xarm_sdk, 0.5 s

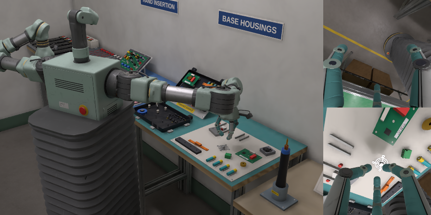R 359 -523 851, 0 3 -100, -92 40 2, 30, tips 0 -23 147, 20 11 147, -20 11 146. L 219 420 1041, 0 0 -100, 56 -83 0, 142, tips 0 82 147, 71 -41 147, -71 -41 147. Base. Camera -1076 -988 1711, 78 44 -44, 48 -88 -2
right.set_servo_cartesian([359.3, -522.8, 851.2, 179.1, 1.7, -113.8])
right.set_gripper_position(178)
right.move_thumb(0.0, -23.2, 146.5)
right.move_index(19.7, 11.4, 146.8)
right.move_middle(-19.8, 11.2, 146.5)
left.set_servo_cartesian([219.3, 420.2, 1041.3, 179.9, -0.1, 34.2])
left.set_gripper_position(850)
left.move_thumb(0.0, 82.0, 146.6)
left.move_index(71.1, -41.0, 146.5)
left.move_middle(-71.1, -41.0, 146.5)
base.move(0.0, 0.0, 0.0)

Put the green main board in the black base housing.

right.set_servo_cartesian([330.3, -648.3, 841.1, 180.0, 0.1, -112.8])
right.move_thumb(0.0, -22.7, 147.2)
right.move_index(20.0, 11.6, 146.9)
right.move_middle(-20.3, 11.4, 146.8)
left.set_servo_cartesian([219.3, 420.0, 1041.4, 179.9, 0.0, 34.2])
base.move(0.0, 0.1, 0.0)
